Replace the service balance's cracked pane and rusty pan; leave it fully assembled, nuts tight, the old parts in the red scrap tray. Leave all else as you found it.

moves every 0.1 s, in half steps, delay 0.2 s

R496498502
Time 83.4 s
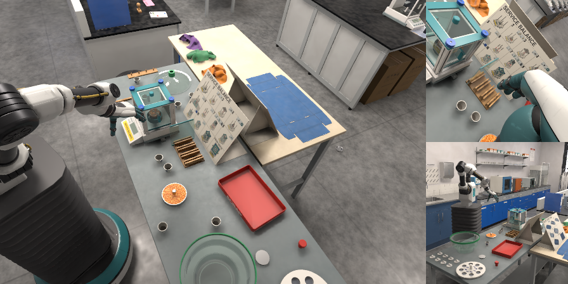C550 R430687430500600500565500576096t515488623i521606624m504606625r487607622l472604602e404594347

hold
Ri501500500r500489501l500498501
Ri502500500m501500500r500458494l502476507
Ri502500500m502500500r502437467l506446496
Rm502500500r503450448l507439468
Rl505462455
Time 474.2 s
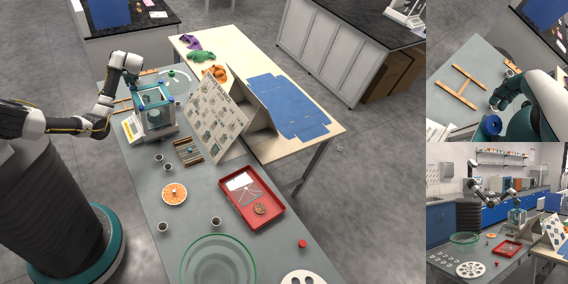C550 R411716521501600500451500587037t501519623i524572626m506571625r490540566l479539559e390706441

R570500544t500501500
R535500556t498500500
R477498533
R423496490
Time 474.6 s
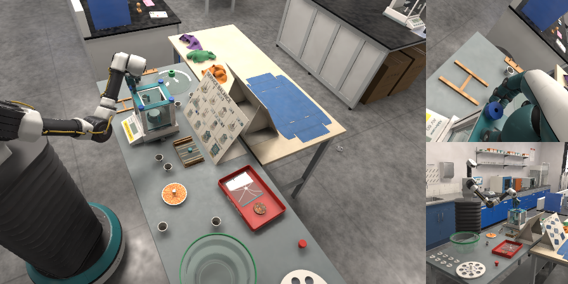C550 R417716519500600500451500587036t517523624i525574626m507573625r490540566l479539559e395703440

R424494453
R458494441
R510494460t518503502
R566498507t506502500
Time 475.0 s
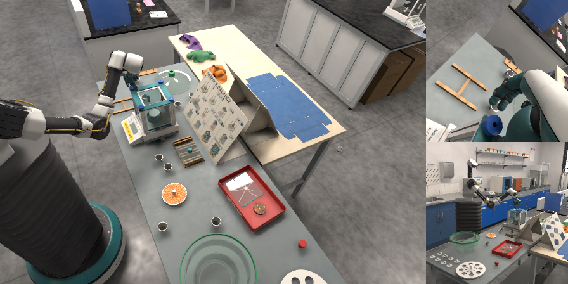C550 R411716521501600500451500587037t500520623i524572626m506571625r490540566l479539559e390706440

R572500543t501501500
R535500556t498500500
R476498531
R424496492
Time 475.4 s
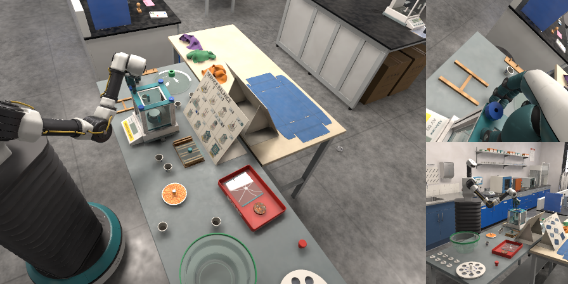C550 R417716519500600500451500587035t517523624i525574626m507573625r490540566l479539559e395703440

R423494456
R458494441
R510494460t518503501
R566498504
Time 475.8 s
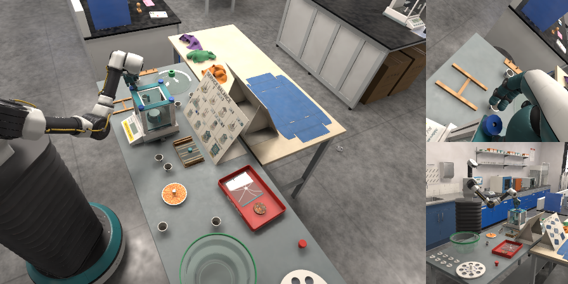C550 R411716521501600500451500587037t500520623i524572626m506571625r490540566l479539559e390706441

R569500535t501501500
R533500534t498500500
R490498515500502500500
R465498494
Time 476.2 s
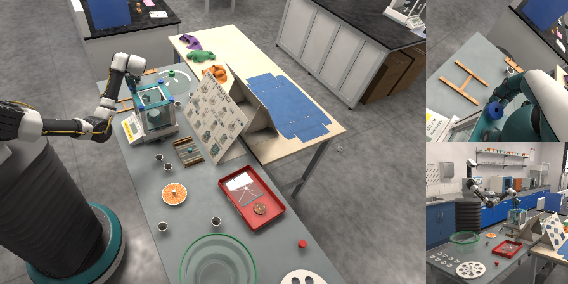C550 R417716519500600500451500587036t517523624i525574626m507573625r490540566l479539559e396703439

R465498487t499500500
R478498489
hold
hold
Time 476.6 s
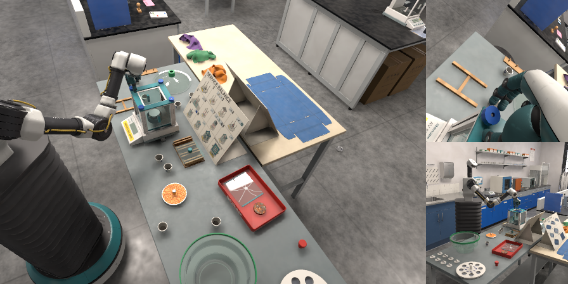C550 R414716520500600500452500588034t515522624i524572626m506571625r490540566l479539559e393705440

hold
R519498510
R535496522
R527496528t499501500
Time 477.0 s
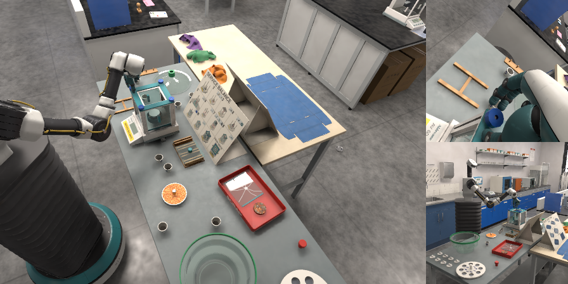C550 R413716520500600500452500588035t515522624i524572626m506571625r490540566l479539559e393705440

R496496523
R449496494
R421494464
R440496446t503500500
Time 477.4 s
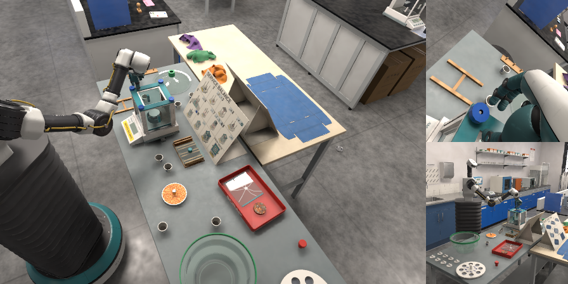C550 R418716524499600499452500588034t515523624i524572626m506571625r490540566l479539559e394700444

R485494449t513502501
R545498486t506503500
R578498525t501501500
R556498551
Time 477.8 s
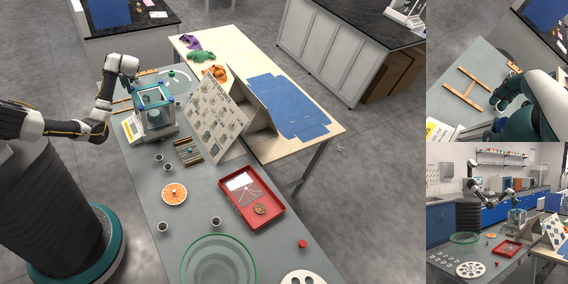C550 R409716517500600500452500588035t514521624i524572626m506571625r490540566l479539559e391708437

R507498549
R446498514t499500500
R416494471
R439494444
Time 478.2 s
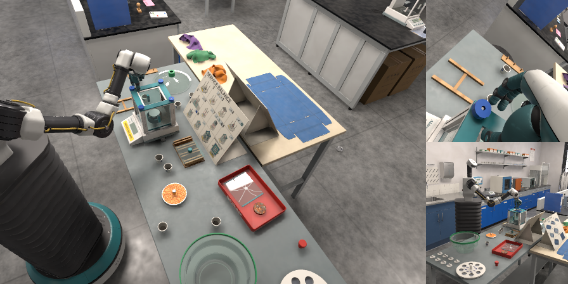C550 R418716524499600500452500588034t516522624i524572626m506572625r490540566l479539559e395701443

R482492446t517502502
R541496484t512504500
R576500526t503501500
R557500553t499500500
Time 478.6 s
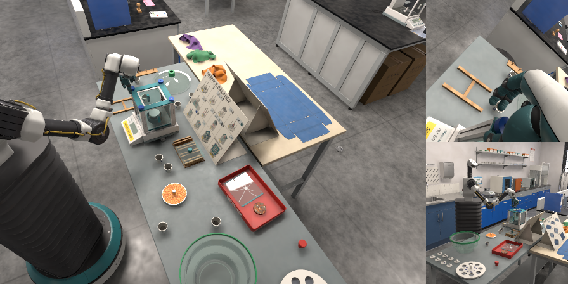C550 R409716517500600500452500588035t513521624i524572626m506571625r490540566l479539559e391708437

R508500548
R447496511
R417494470
R438494445
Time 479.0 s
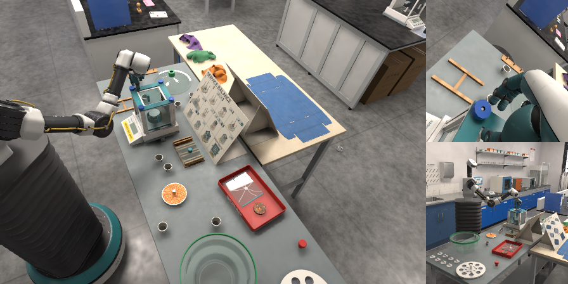C550 R418716524499600500452500588034t516523624i524572626m506572625r490540566l479539559e395701443

R482492446t517501502
R541496484t511504500
R578500525t502501500
R557500553
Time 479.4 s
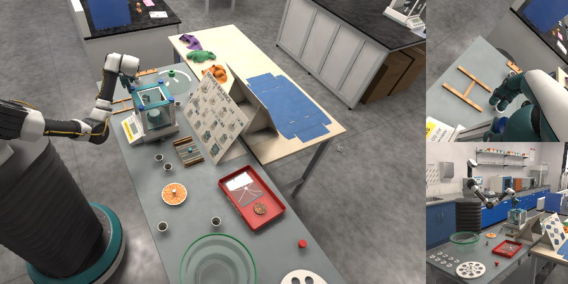C550 R409716517500600500452500588035t514521624i524572626m506571625r490540566l479539559e391708437

R508500548
R446496514t499500500
R416494471
R439494444
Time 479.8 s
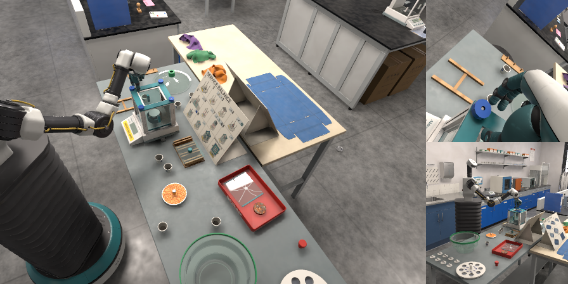C550 R418716524499600500452500588034t516522624i524572626m506572625r490540566l479539559e395701443

R481492444t517501502
R541494484t511504500
R577500524t502501500
R555500538t499500500
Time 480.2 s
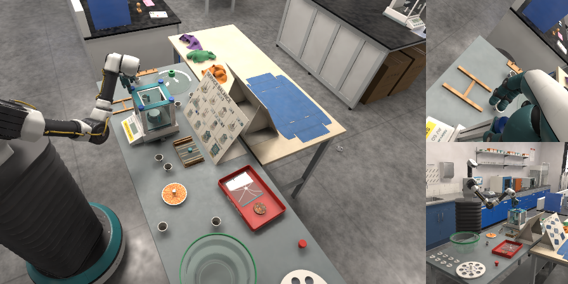C550 R409716517500600500452500588035t514521624i524572626m506571625r490540566l479539559e391708437

R509500525
R472498504i499497499
R462496489t499501500i499499500
R470496487
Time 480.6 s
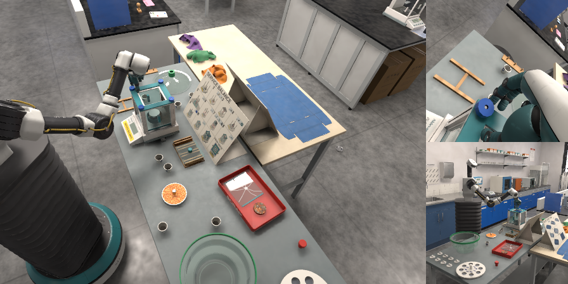C550 R418716521499600500452500588035t516522624i524572626m506572625r490540566l479539559e395702441

Rt500501500
R497498499
hold
hold
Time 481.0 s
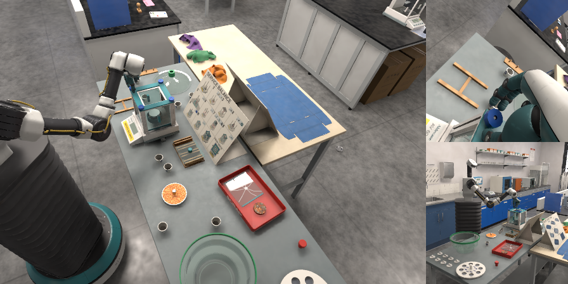C550 R413716520500600500452500588034t515522624i523571626m506571625r490540566l479539559e393705440

R516498509
R531496519
R525496525
R495498521
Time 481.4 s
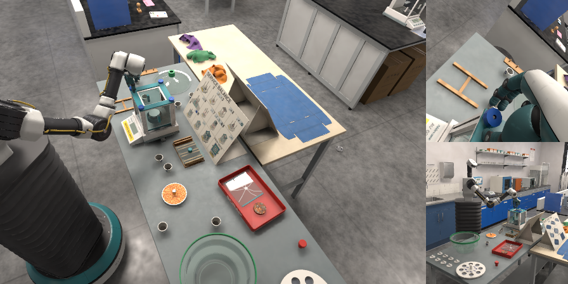C550 R415716521500600500452500588034t515523624i523571626m506571625r490540566l479539559e393704440

R449498494
R421496464
R440494446t504501500
R482492446t517501502
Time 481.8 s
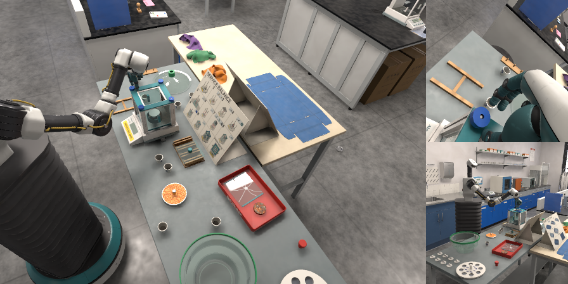C550 R415716524500600500452500588035t511521624i523571626m506571625r490540566l479539559e392702443

R541496484500500500500t513503500
R578498525t503501500
R557500553t499500500
R508500548
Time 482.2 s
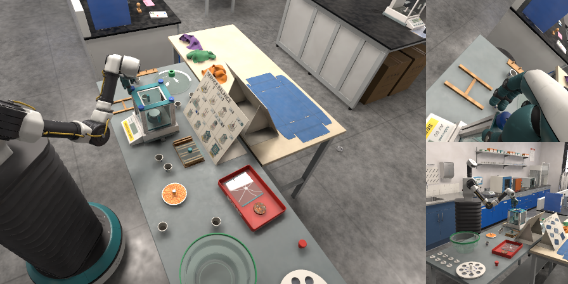C550 R411716516500600500451500587034t516522624i523571626m507572625r490540566l479539559e393707437

R448498513
R416494471
R437494444
R482492446t517501502
